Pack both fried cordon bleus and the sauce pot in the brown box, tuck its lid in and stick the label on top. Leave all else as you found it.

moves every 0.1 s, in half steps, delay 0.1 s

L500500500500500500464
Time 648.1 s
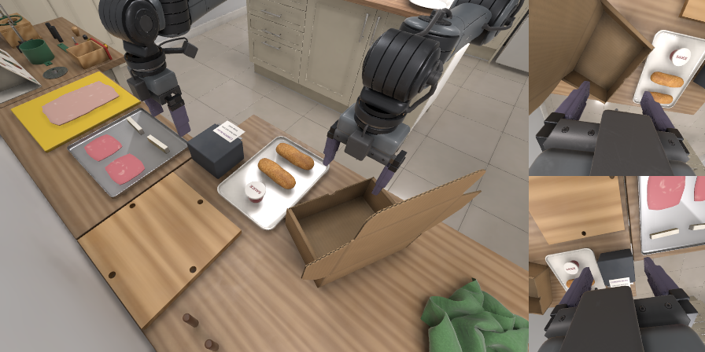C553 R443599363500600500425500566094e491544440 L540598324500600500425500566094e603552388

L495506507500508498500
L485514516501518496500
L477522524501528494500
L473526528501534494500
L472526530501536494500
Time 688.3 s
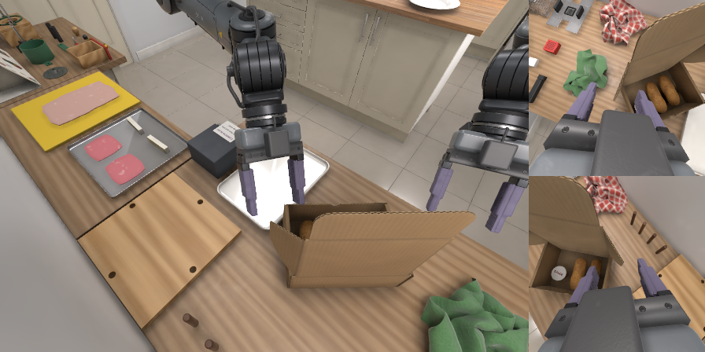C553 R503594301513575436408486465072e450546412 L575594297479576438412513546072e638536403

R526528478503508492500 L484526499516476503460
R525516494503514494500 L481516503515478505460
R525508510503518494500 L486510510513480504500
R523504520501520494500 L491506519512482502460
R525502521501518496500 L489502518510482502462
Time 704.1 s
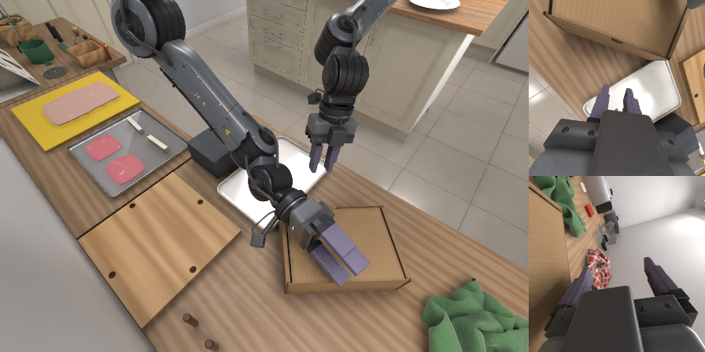C553 R533607279559509420498401487094e447548370 L530621348489595471402484485028e581542433

R498494498509500495500 L482512566481480529500
R500496500507500497500 L485510564483482529500
R498496500505502497500 L485510562483482529494
R498496500505502497500 L489508561485482530500
R500498500506502499500 L490506559485482530500
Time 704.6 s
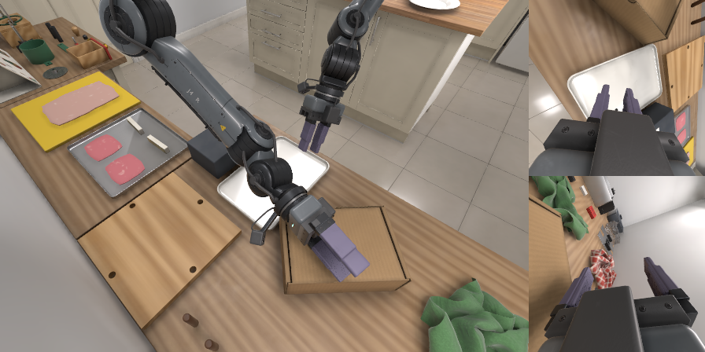C553 R533605279559513421494402480094e444548369 L526624366472583452414456473028e588530451

R500498500504502499500 L490506555485482530500
R500496500505502497500 L493506554485482530500
R500498502505502497500 L495504550487482530500
R500498502505502497500 L495504550487482530500
R500498502505502497500 L498504548485482530500
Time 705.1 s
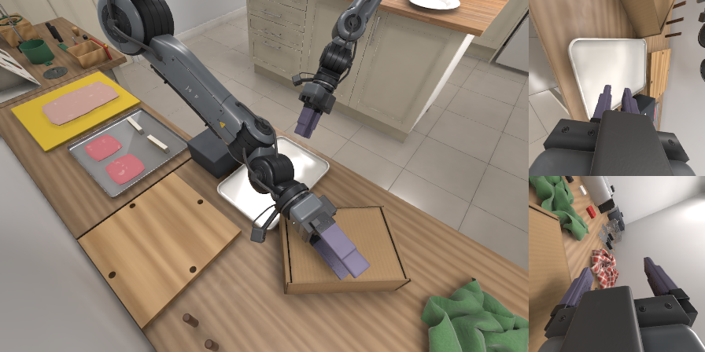C553 R533604279558515420492403475094e443548370 L523626381460566436436430468022e592524457

R500496500505502497500 L498502546486484532500
R500496500505502497500 L498502544486484532500
R500496500505504497500 L499502542487482530500
R498496500 L497500542487482530500
R500496500502502498500 L499500540487484530500
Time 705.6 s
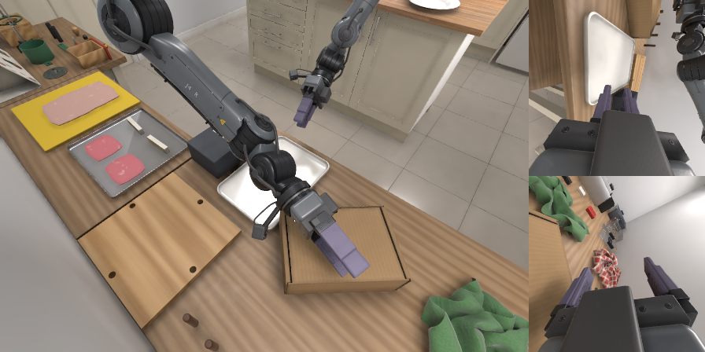C553 R533603280557517419488405471094e442548371 L523627394456544422465411470022e589524456

R500498498503502496500 L500502535489488527500
L500502524492490521500
L500500514496494511500
hold
hold
